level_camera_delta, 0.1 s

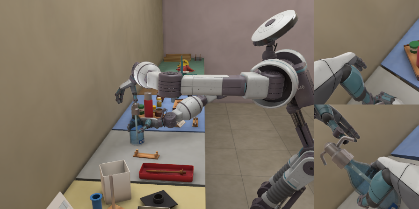R -172 749 1791, -67 23 -71, -73 -1 68, 74, tips 26 11 153, 32 105 154, 7 107 155. L -209 584 1879, 0 100 -1, 87 0 -48, 101, tips 18 -1 154, 30 -123 154, 6 -123 154. Base. Camera 848, -1 31 95, 100 3 0

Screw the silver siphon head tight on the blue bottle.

R500511498499500499485t499540494i498474498m499488498 L529502478500502500505t508505500m500500500 B500500500
